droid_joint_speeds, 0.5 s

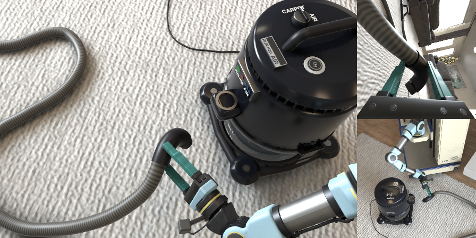R joints 52 104 40 111 -48 -70 59, 733 -111 202, 98 19 -7, 13 -32 94, 51. Torso joints 158. Camera 527 9 896, 35 -25 -90, -51 -86 4

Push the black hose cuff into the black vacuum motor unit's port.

[-0.14, 0.14, -0.17, -0.29, -0.14, -0.03, 0.10, 0.53, 0.002]
